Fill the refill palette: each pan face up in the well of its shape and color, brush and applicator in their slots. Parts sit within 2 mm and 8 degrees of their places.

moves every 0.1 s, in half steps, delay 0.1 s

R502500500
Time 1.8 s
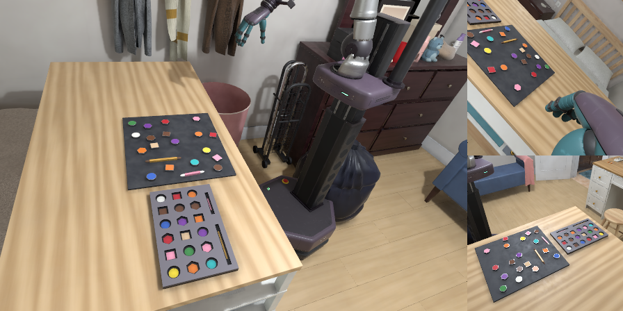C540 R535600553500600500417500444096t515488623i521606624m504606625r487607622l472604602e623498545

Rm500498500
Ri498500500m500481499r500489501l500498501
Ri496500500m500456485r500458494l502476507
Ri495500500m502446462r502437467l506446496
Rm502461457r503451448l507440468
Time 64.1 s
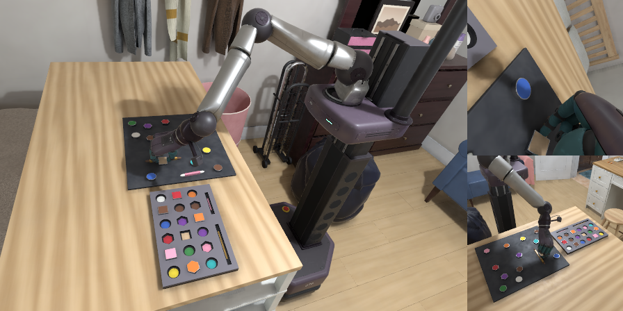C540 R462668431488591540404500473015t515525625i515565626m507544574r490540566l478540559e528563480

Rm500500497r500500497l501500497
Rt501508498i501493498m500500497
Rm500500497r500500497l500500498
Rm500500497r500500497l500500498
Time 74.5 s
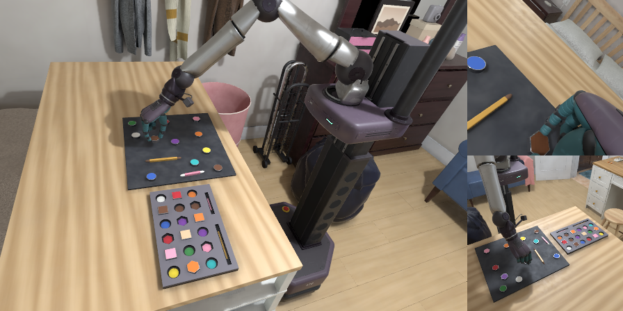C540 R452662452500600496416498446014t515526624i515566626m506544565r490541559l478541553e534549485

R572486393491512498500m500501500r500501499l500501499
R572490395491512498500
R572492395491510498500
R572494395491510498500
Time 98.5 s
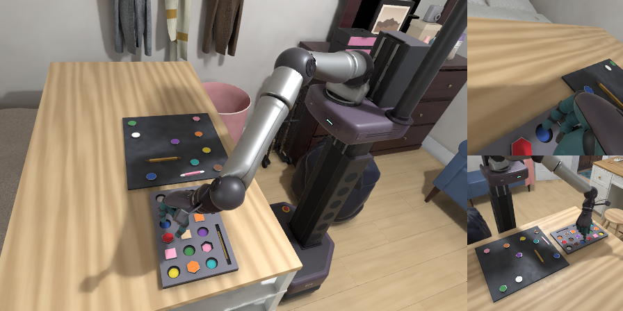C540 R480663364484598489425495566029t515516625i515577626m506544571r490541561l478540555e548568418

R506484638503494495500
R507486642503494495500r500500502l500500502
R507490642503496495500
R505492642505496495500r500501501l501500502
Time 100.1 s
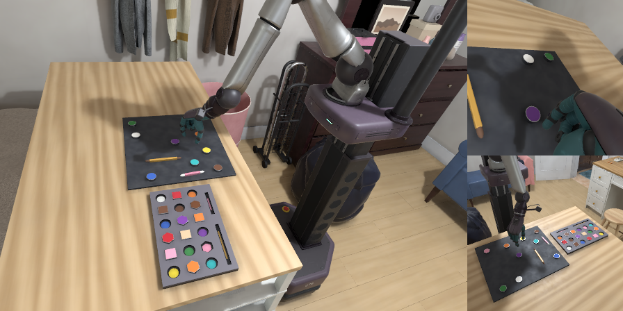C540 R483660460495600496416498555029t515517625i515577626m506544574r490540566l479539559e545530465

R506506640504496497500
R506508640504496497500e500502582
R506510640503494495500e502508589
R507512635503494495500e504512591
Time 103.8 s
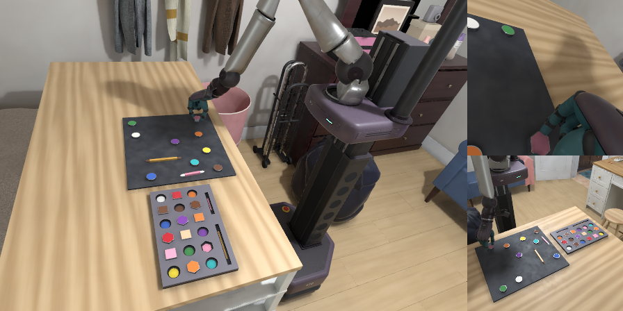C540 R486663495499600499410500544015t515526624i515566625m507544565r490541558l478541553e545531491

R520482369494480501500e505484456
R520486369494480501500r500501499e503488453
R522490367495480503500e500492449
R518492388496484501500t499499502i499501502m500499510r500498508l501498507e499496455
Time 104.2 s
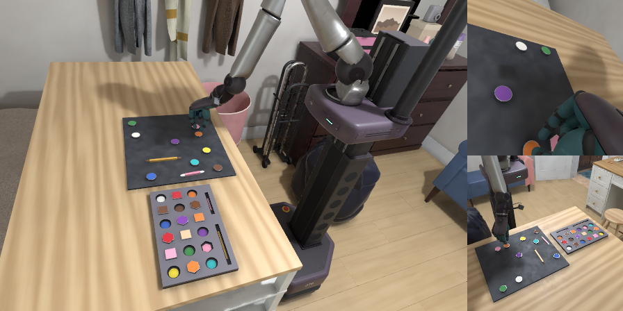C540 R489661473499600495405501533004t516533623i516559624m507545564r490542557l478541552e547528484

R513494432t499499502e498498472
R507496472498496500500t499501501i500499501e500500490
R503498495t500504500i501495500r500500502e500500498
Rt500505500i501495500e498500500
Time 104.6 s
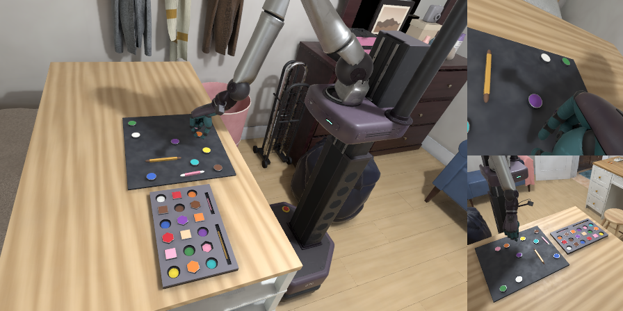C540 R490660461499600494404500527004t515533624i516559626m507544574r490540565l479539559e547527479

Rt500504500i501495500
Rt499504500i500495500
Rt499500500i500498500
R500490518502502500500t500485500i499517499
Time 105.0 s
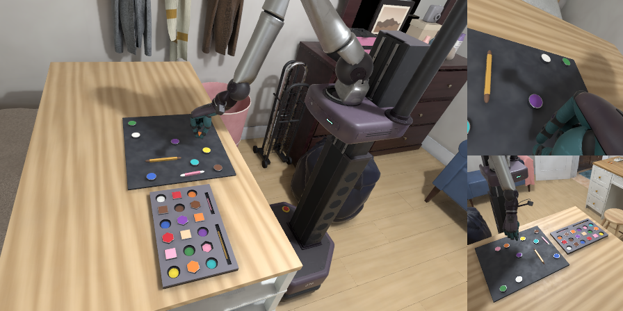C540 R490660461499600494404500527000t515538624i516553626m507544574r490540566l479539559e546527479

R494482542502506500500t500478500i498525500
R488480572504508499500
R484488593504508499500i499510499
R481504606506510499500i500502499
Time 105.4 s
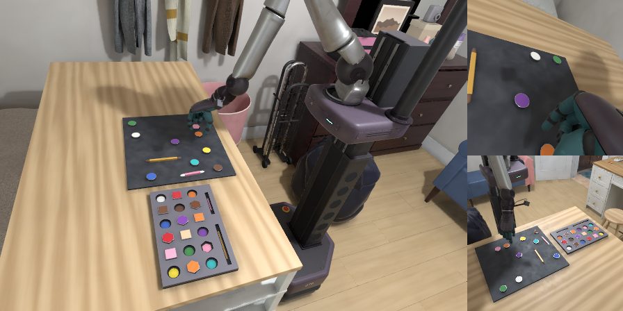C540 R489658469499600495405500530027t515518624i515577626m507544574r490540566l479539559e548525480

R481520608506510499500
R484532589506510499500
R490538563506508499500
R495530536504506499500
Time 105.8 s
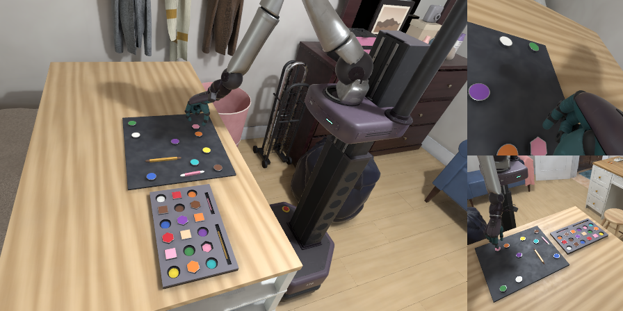C540 R485661486500600499407500536030t515516624i515577625m507544574r490540566l479539559e547528486

Re490516510
hold
hold
hold
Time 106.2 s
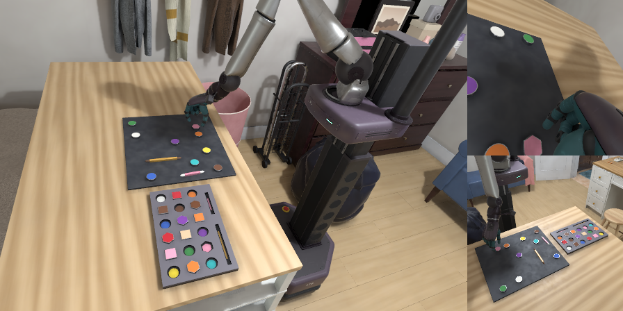C540 R485664489500600500407500538030t515516624i515577625m507544574r490540566l479539559e545531488

R504516499t500503500i500498500
R504530499500502500500t500506500i500495500
R502532500
R502520500t500504500i500495500
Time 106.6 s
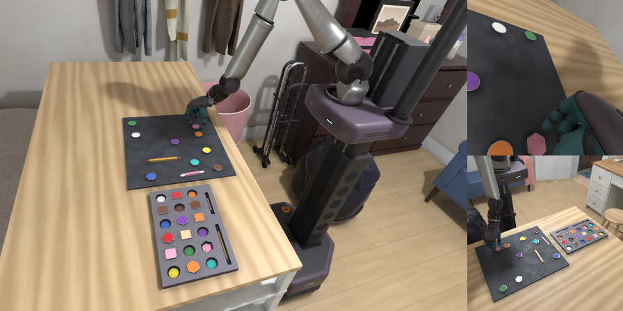C540 R485667489500600500407500538026t515519624i515575625m507544574r490540566l479539559e543533489

Rt500504500i500495500
Ri500495500
Rt500504500i500495500
Rt500504500i500495500
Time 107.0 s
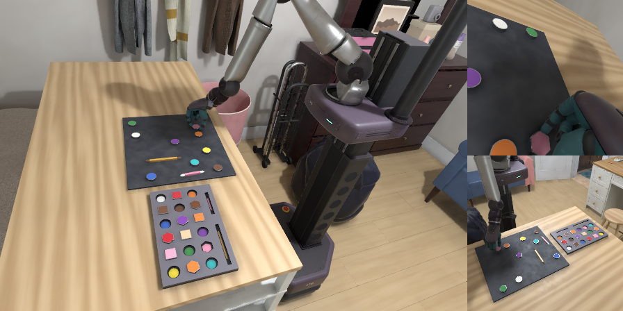C540 R485669489500600500408500538017t515525624i515568625m507544574r490540566l479539559e542535490

R502500500500498500500t500501500i500499500
Rt501503499i501495499m500500499r500500499
R502500502t500505498i501494498m500500497r500500497l500500498
Rt500506499i501493499
R502492500t500507499i501492498m500500497r500500497l500500497
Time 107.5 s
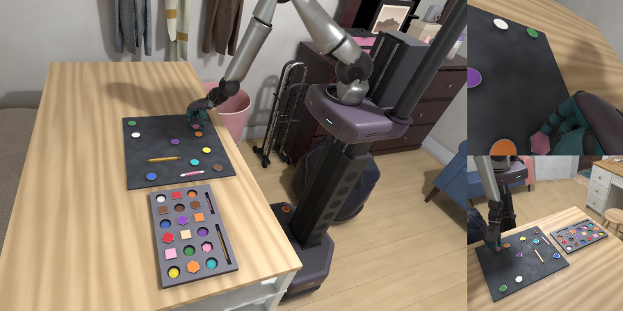C540 R485669489500600500407500538015t515525624i515567626m507544574r490540565l479539559e542535490

R502478500m500500497r500500497
R503468485500498500500m500500497r500500497l501501498
R508464458498492500500t501508499m500500497r500500497l501501498
R515470423496486501500m500500497r500501498l500501498
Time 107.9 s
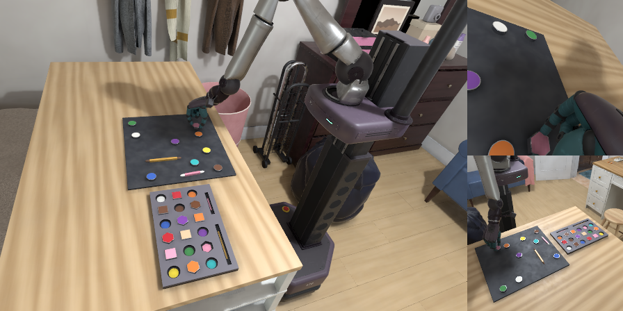C540 R485667489500600500407500537015t515525624i515566625m507544569r490540561l479540556e543533489

R518474396494482501500t501508498m500500497r500501498l500500498e510480469
R521480381494482501500
R521482373495482503500m500501498r500501499l500501499
R521486371494482501500
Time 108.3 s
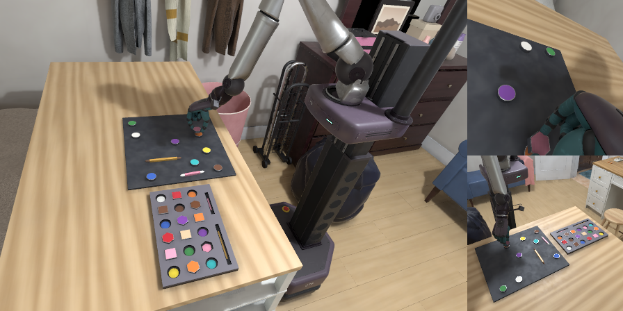C540 R487662476500600498405500530015t515526624i515566625m507544566r490541559l479540553e545529483

R521488371494482501500
R521490371494482501500e499500447
R523492371494482501500
R523494373494482501500
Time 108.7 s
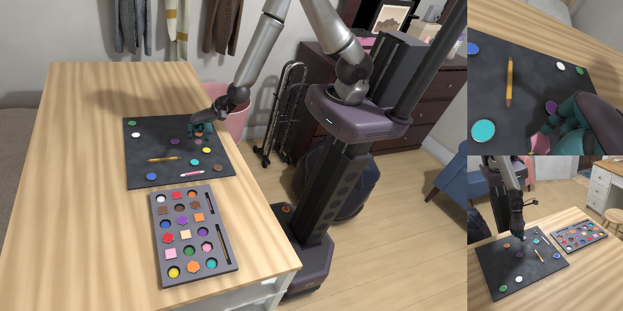C540 R491660450499600494402500518015t515526624i515566625m507545564r490542558l478541553e546527473

R521496373494482501500
R521496371495482503500
R521498371495482503500
R521498373494482501500e499518443
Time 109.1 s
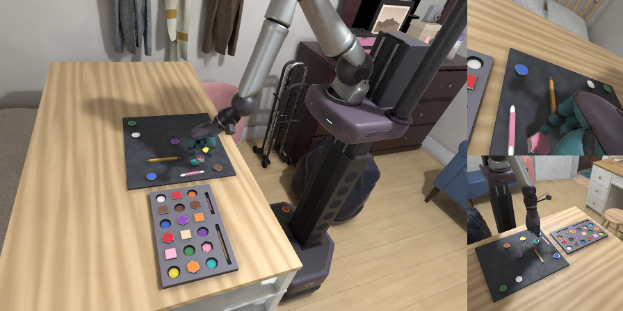C540 R494659428499600491400500508015t515526624i515566625m507545564r490542558l478541553e546528463

R521498373494482501500e499520445
R521498373492482502500
R521500373492482502500
R521502373494482501500
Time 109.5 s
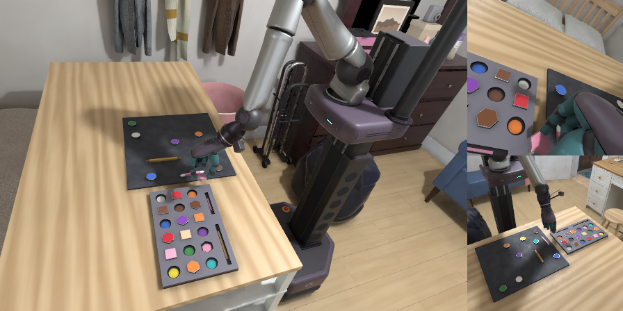C540 R497659405499599487400499497015t515526624i515566625m507545564r490542558l478541553e546531453

R521502371494484501500
R521504373495482503500e504534438
R521504373495482503500e502538440
R521508375495482503500
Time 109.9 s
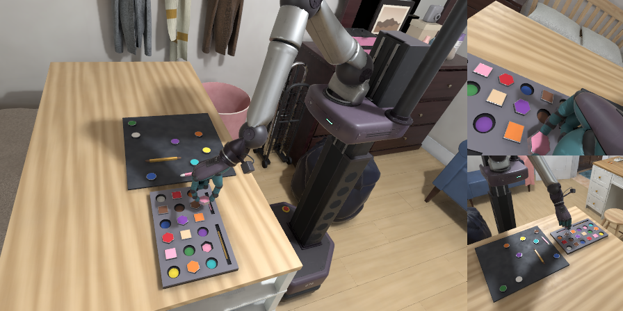C540 R501660382500599484401498487015t515526624i515566625m507545564r490542558l478541553e547536442

R519510374492482502500
R518512386492482502500
R515512411492482502500
R511510443494486501500
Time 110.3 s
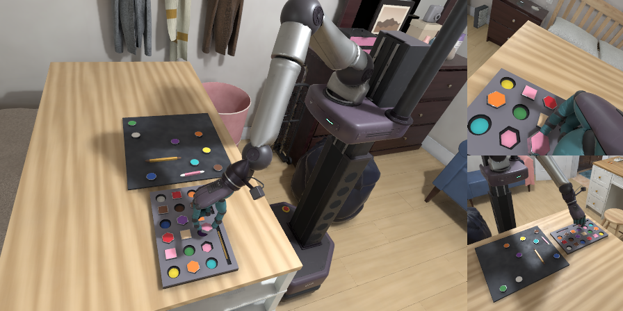C540 R504662361501598481403496476015t515526624i515566625m507545564r490542558l478541553e548543432

R507504472
R502500491
hold
hold
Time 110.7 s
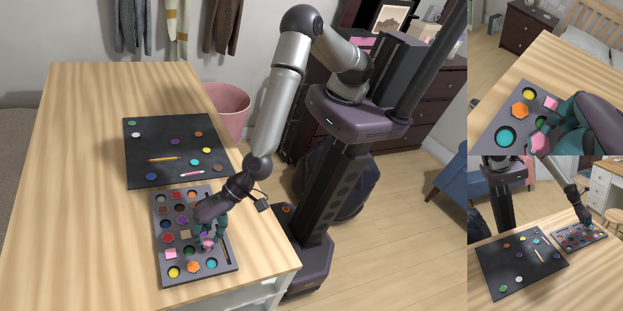C540 R505663353502598479405495470015t515526624i515566625m507545564r490542558l478541553e548547429

hold
hold
R501498504
R501498506
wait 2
R501498504
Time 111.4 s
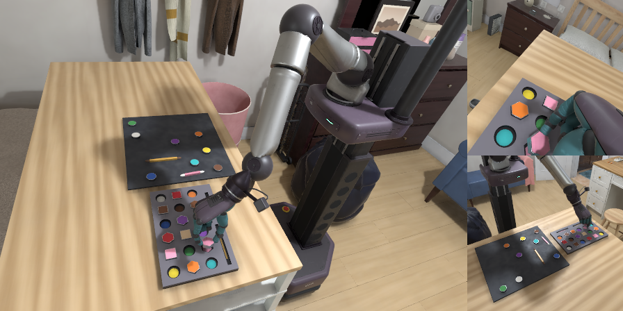C540 R505664353502598479405495470015t515526624i515566625m507545564r490542558l478541553e547547429

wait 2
R500506502
R500514502
R500518502
R500518502
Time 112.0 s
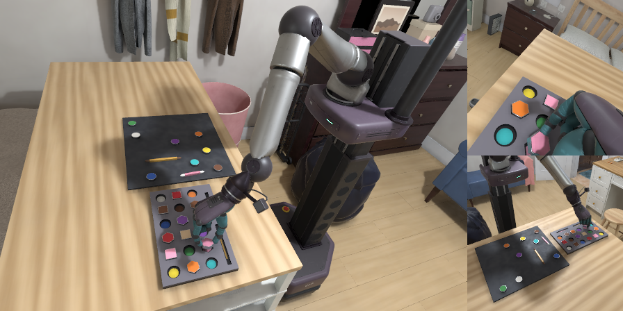C540 R505665353502598479405495470015t515526624i515566625m507545564r490542558l478541553e547548429

R501512504
R503506505
R504500509
R502498510
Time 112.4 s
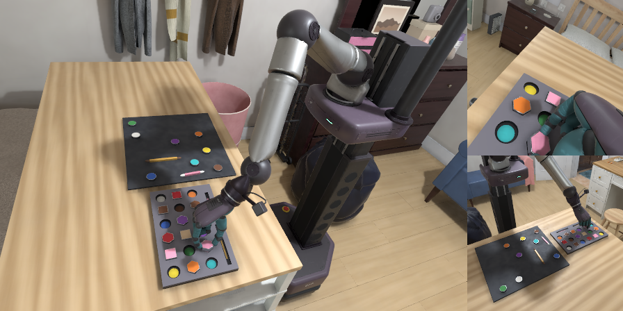C540 R505667353502598479405495470015t515526624i515566625m507545564r490542558l478541553e546550428

R502498508
hold
hold
R501498504502500502500t501506499i501495499
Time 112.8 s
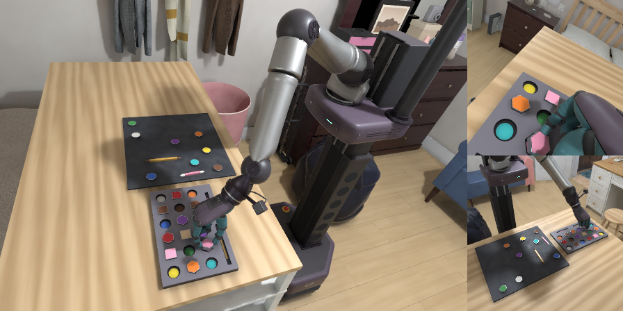C540 R505667354502598479405495470015t515526624i515566625m507545564r490542558l478541553e546549429

Rt500502500i500498500
Rt500499500i500501500
R502496502t500497500i500503500
R502486502502500500500t500495500i500505500
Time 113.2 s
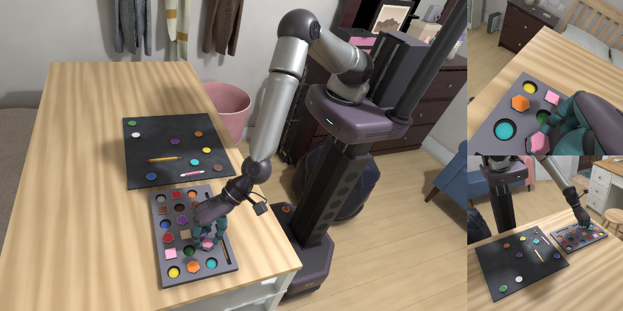C540 R505667354501598480405495470017t515525624i515568625m507545564r490542558l478541553e547549428

R499478504t500491500i500509500m500499504r500499503l500498502
R484470522504502501500t500493500m500499507r500497503l500498504
R466470546506502501500m499499507r500499506l500500503
R445474570506502501500m499500505l500500503
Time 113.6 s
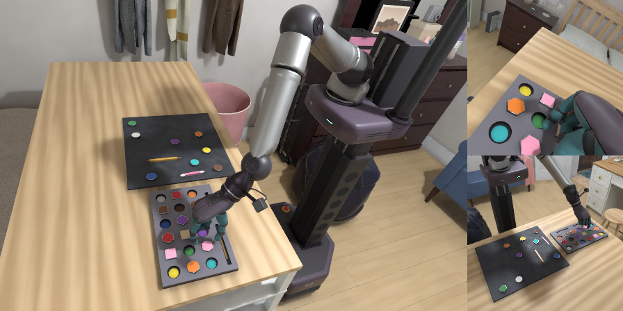C540 R504664356501598481405495471029t515516624i515577625m507544570r490539561l478540555e548547429

R432478585506502501500m500500503r500501503e483478548
R425482593508502500500m500500502r500500502l500500502e481484549
R422486596508502500500
R422490598508500500500l501499502
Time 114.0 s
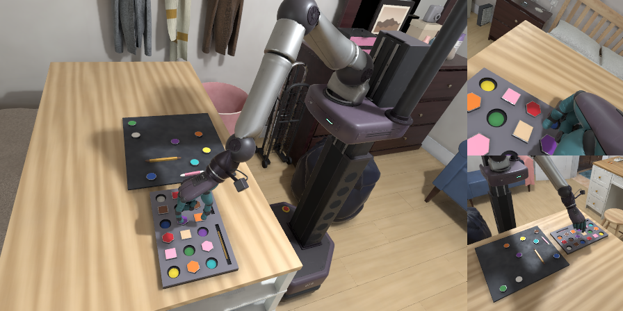C540 R492661370500599486404496471030t515516624i515577625m506544574r491540565l478540558e546543436

R422494598508500500500
R420496598508502500500
R420498598508502500500
R422502598508502500500
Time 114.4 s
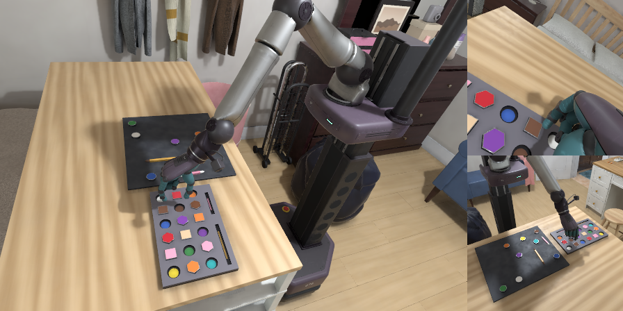C540 R478660387500600491404498472030t515516624i515577625m506544574r491540566l479539560e543541443

R422506598508502500500
R422510598508502500500
R426514595508502500500
R438516578508502500500
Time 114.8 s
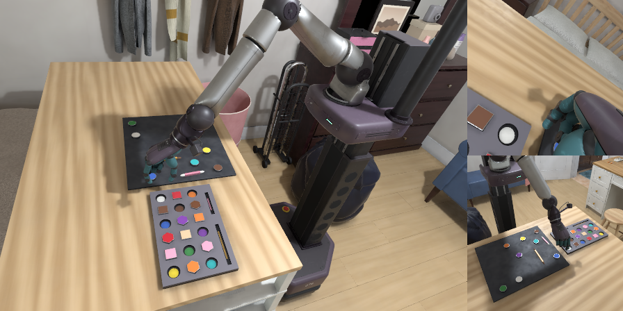C540 R464661403500600496404499473030t515516624i515577625m506544574r491540566l479539560e538544452

R455518558506502501500
R476512531504500501500
hold
R499500504
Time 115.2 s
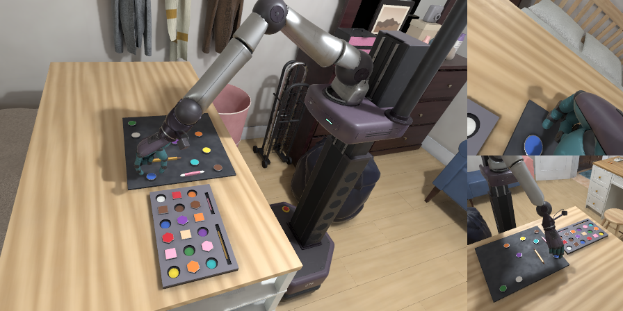C540 R456664413500600500404500473030t515516624i515577625m506544574r491540566l479539560e533550461

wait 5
R502498500
hold
hold
R504514501t500505500i500495500
R504528501
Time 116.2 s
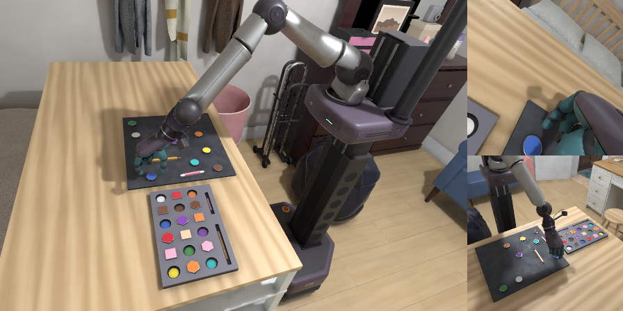C540 R456664413500600500404500473030t515516624i515577625m506544574r491540566l479539560e533551461

R504530501t500505500i500495500
R502520502t500504500i500495500
Rt500504500i500495500
Rt500504500i500495500
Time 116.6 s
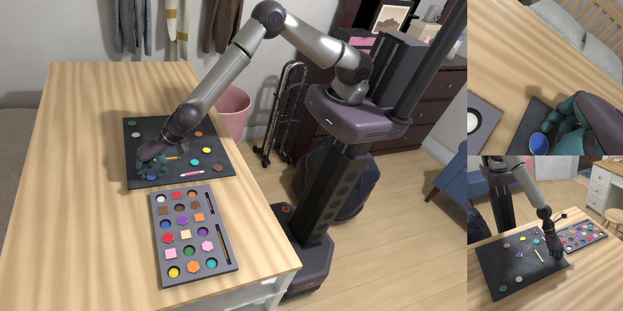C540 R456669412500600500404500473021t515521624i515571626m506544574r491540566l479539560e532553459

Rt500504500i500495500
Rt500504500i500495500
Rt500502499i500497499
Rt500505499i500494498m500500498r499501498l500500498
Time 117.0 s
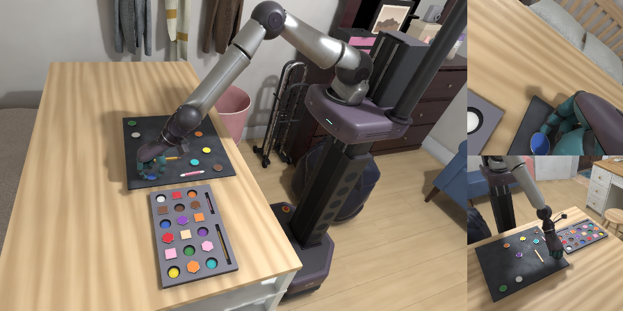C540 R456669412500600500404500473016t515525625i515567626m506544574r491540566l479539560e532553459

Rm500500497r500500497l500500497
Rt500507499i500494499m500500497r500500497
R502492502t500508499i501493499m500500497r500500497l501500497
R502478502m500500497r500500497
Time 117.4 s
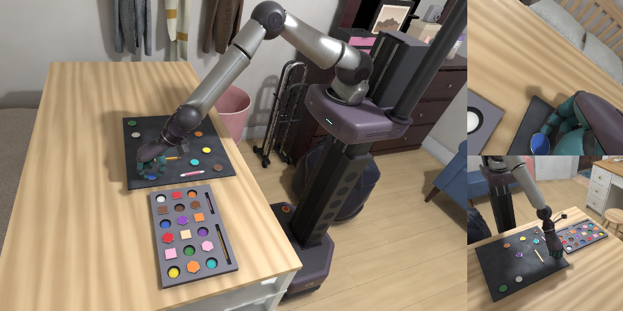C540 R457669412500600500404500473015t515525624i515566625m506544571r490540563l479539557e532553459

R508462488498506500500m500500497r500500497l501501498
R519454463492516502500m500500497r500501498l500501498
R533456432488526502500m500500497r500501498e534462428
R544464405486532503500m500500497l500501498
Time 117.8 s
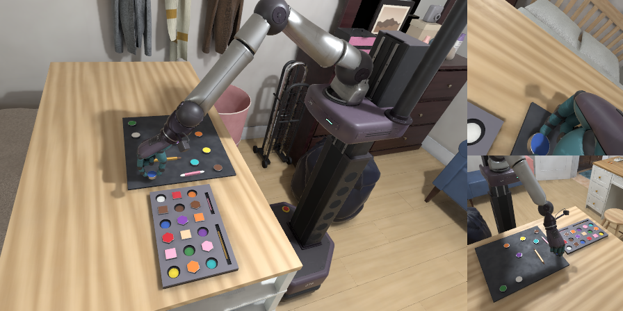C540 R458663409499600497402499479015t515525625i515566626m506544567r490540559l479540554e534550458

R552474387487534505500
R557484378487536505500m500501499r499501499l500501499
R556496376486536503500
R556508376486536503500
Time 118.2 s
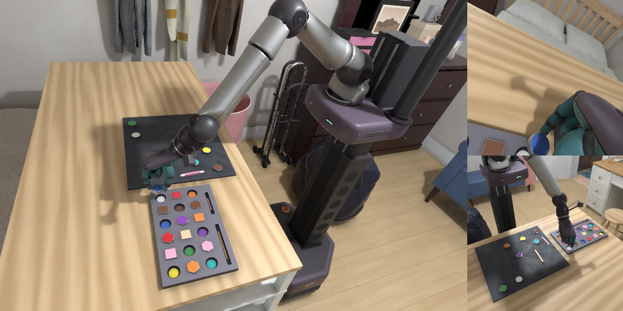C540 R466659389496599490400496499016t515525625i515566626m506544565r490541558l479541552e541545442

R551516392486534503500
R542522416486534503500
R528518447489528504500
R515512474
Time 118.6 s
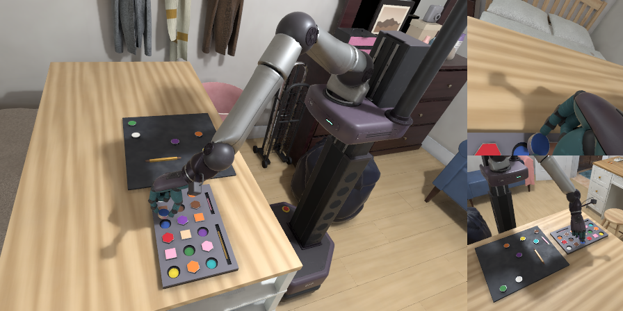C540 R474662371492598483402495520016t515525625i515566626m506545564r490541558l478541552e546551428

R507504493
hold
hold
R500506502
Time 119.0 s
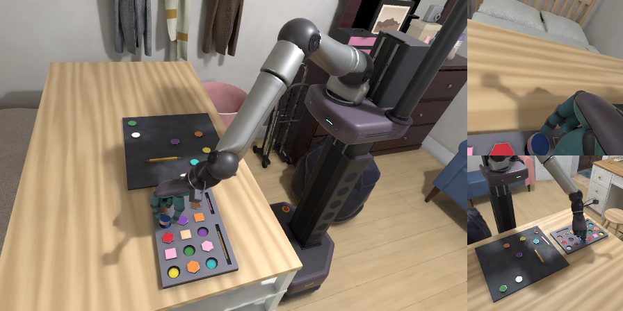C540 R475663368490598481403495525016t515525625i515566626m506545564r490541558l478541552e547553425

R500514502
R498520502
R501518504
R501514506
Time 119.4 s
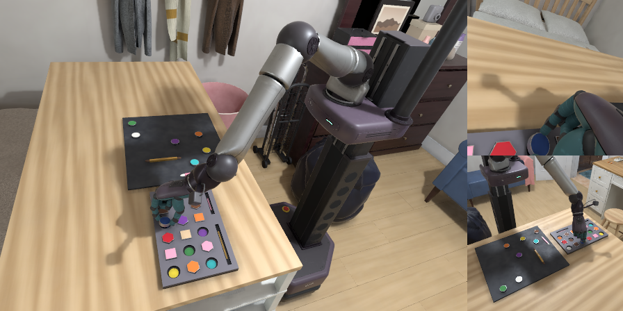C540 R475666368490598481403495525016t515525625i515566626m506545564r490541558l478541552e547555424

R504506507
R504502507
R504498507
R503498505
